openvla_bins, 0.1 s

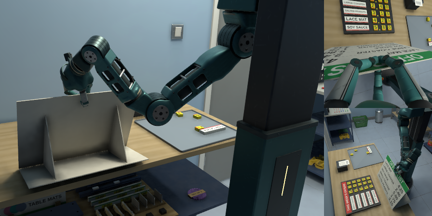R -268 -28 1092, -5 60 80, 100 7 1, 0, tips 0 -5 150, 5 3 152, -8 5 150. Base. Camera 1377, 5 -95 -32

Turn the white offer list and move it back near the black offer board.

126 130 130 128 128 128 109 128 128 128 128 128 128 128 128 128 128 128 128
